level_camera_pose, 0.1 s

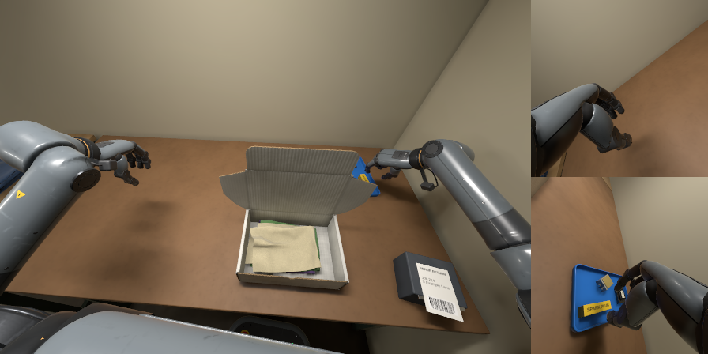R 411 522 479, 8 95 29, -81 -11 58, 24, tips 17 18 124, 26 74 125, 6 44 75, -13 40 67. L -346 387 355, 0 100 8, -4 8 -100, 40, tips 17 -19 124, 26 -75 125, 6 -75 125, -15 -75 121. Base. Head 9 49. Camera 626, 0 75 66, 100 0 0
R603631370508595529419489558024t500500500i500500500m500500500r500500500 L414597339500600508496508400040t500500500i500500500m500500500r500500500 B500500500 E500500

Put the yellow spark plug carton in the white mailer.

R602634371508594532412492546024i501500500r500500499 Lt500499500i500501500m500501500
